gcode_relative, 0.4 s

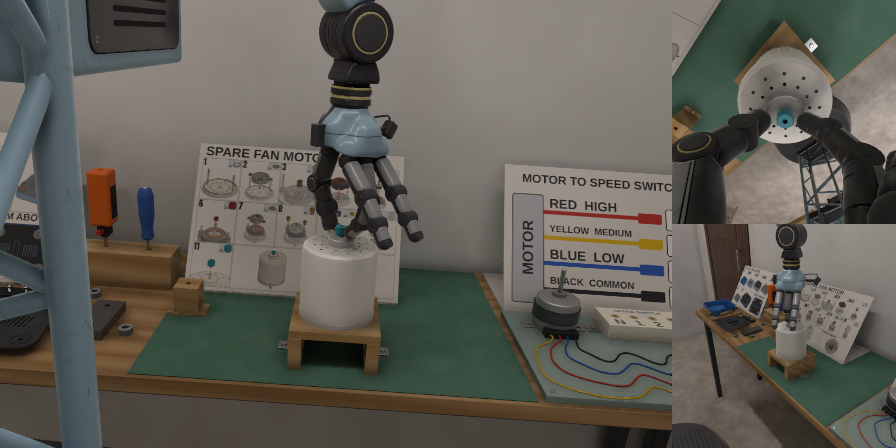R 564 -231 1007, -1 1 -100, -70 -71 1, 26, tips 0 -26 176, 30 124 157, 0 24 178, -30 123 158. Base. Camera -286 -278 1285, 95 6 -32, 9 -99 6

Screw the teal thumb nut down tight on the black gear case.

G91 G1 X-0.1 Y-0.2 Z1.6 A-0.4 B0.0 C-45.1 S26.4
M100 (index) 0.0 1.1 -0.4
M100 (ring) 0.0 0.9 -1.0
